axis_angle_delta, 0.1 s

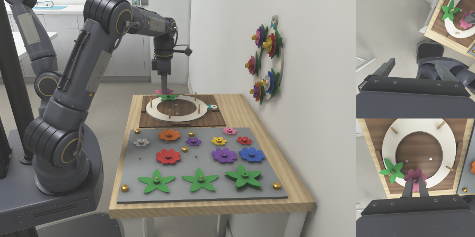R 443 57 81, -1 -1 -100, -31 -95 1, 15. L 299 279 251, 0 0 -100, 0 -100 0, 110. Base. Camera 127 -875 473, 33 82 -47, 93 -37 1

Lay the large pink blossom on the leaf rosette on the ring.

right position: 2.4 4.2 -0.3; rotation: 0.57 -0.82 0.08 0.4; gripper: 1.5
left position: 0.0 0.0 0.0; rotation: -0.26 0.97 0.01 0.1
